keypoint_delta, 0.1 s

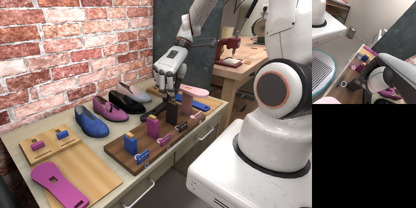R 65 335 679, 0 100 0, -67 0 -74, 0, tips 22 60 175, 33 71 177, 9 70 176, -14 57 90, -30 56 81. Base. Camera 495, 0 48 88, 100 0 0

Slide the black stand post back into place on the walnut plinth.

R501508500500500500500500500t500504499i499497500m500498500r500501496l501501496 B500500500
